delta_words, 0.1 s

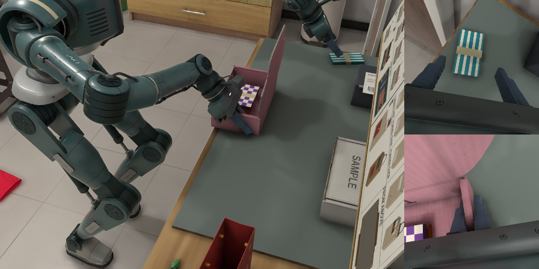R 123 820 944, 65 73 -21, -32 1 -95, 9. L 416 780 1294, 65 76 1, 1 0 -100, 84. Base. Camera 851, 0 67 75, 100 0 0

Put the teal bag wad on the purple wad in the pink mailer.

R right 1 down 11 near 3 tipnear 1 tipright 1 close 5 L right 24 down 25 away 1 ccw 1 B500500500
